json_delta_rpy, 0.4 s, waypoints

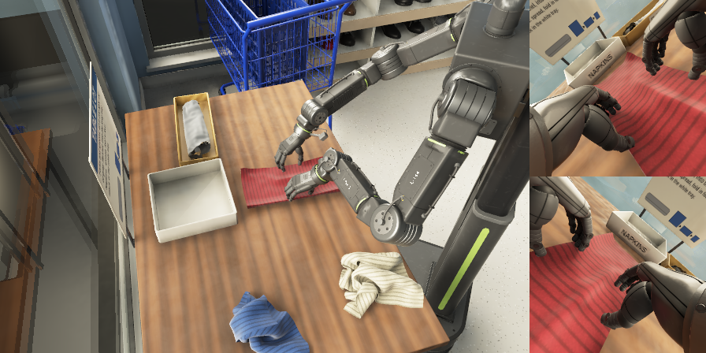R 525 103 826, -10 10 -99, 66 75 1, 50, tips 13 8 104, 18 70 106, 4 70 105, -11 71 102, -23 73 92. L 450 201 826, 7 -12 -99, -91 -42 -2, 49, tips 13 -8 105, 18 -70 105, 4 -70 106, -11 -71 102, -23 -73 92. Base. Camera 128 1064 1906, 31 -60 -74, -90 -43 -3

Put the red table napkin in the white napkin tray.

{"right": {"position": {"x": -2.7, "y": 0.9, "z": -16.0}, "rotation": {"roll": 0.2, "pitch": -0.1, "yaw": -0.4}, "thumb": {"thumb_x": 0.0, "thumb_y": -0.1, "thumb_z": 0.0}, "index": {"index_x": 0.0, "index_y": -0.3, "index_z": -0.8}, "middle": {"middle_x": 0.0, "middle_y": 0.1, "middle_z": 0.0}, "ring": {"ring_x": 0.0, "ring_y": 0.8, "ring_z": 0.0}, "little": {"little_x": 0.1, "little_y": 0.0, "little_z": 0.0}}, "left": {"position": {"x": 0.0, "y": 0.0, "z": -14.0}, "rotation": {"roll": 0.1, "pitch": -0.1, "yaw": -0.3}, "grip": 0.62, "thumb": {"thumb_x": 0.0, "thumb_y": 0.2, "thumb_z": 0.0}, "index": {"index_x": 0.0, "index_y": -0.2, "index_z": 0.0}, "middle": {"middle_x": 0.0, "middle_y": -0.1, "middle_z": 0.0}, "ring": {"ring_x": 0.0, "ring_y": -0.2, "ring_z": 0.0}}, "base": {"forward": -0.1, "left": 0.0, "turn_left": 0.0}}
